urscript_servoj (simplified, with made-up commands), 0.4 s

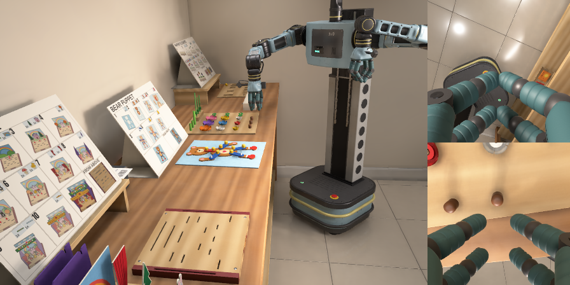R joints 79 9 -82 55 -101 88 9, 572 -51 856, -2 3 -100, -81 -59 0, 21, tips 19 -19 131, 19 18 131, -19 18 131, -19 -18 131. L joints 95 92 -77 128 -79 104 14, 339 354 1005, 0 0 -100, 91 -41 0, 0, tips 19 7 130, 19 -6 131, -19 -8 131, -19 5 131. Torso joints 653. Base. Camera 1696 1215 1343, -52 -77 -37, -81 58 -7
right: servoj([1.3738, 0.1623, -1.4341, 0.9592, -1.7582, 1.5338, 0.1539])
right: rq_move(208)
right: set_thumb([0.019, -0.019, 0.131])
right: set_index([0.019, 0.018, 0.131])
right: set_middle([-0.019, 0.018, 0.131])
right: set_ring([-0.019, -0.018, 0.131])
left: servoj([1.6504, 1.6052, -1.3477, 2.2389, -1.3807, 1.8089, 0.2380])
left: rq_move(255)
left: set_thumb([0.019, 0.007, 0.130])
left: set_index([0.019, -0.006, 0.131])
left: set_middle([-0.019, -0.008, 0.131])
left: set_ring([-0.019, 0.005, 0.131])
set_torso([0.653])
set_base([0.000, 0.000, 0.0000])

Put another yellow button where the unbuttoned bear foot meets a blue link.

right: servoj([1.3740, 0.1542, -1.4346, 0.9445, -1.7580, 1.5331, 0.1474])
right: set_thumb([0.019, -0.018, 0.131])
left: servoj([1.6484, 1.6019, -1.3497, 2.2325, -1.3831, 1.8075, 0.2347])
left: set_thumb([0.019, 0.005, 0.130])
left: set_index([0.019, -0.003, 0.129])
left: set_middle([-0.019, -0.005, 0.129])
left: set_ring([-0.019, 0.001, 0.128])
set_base([-0.062, -0.057, 0.0013])
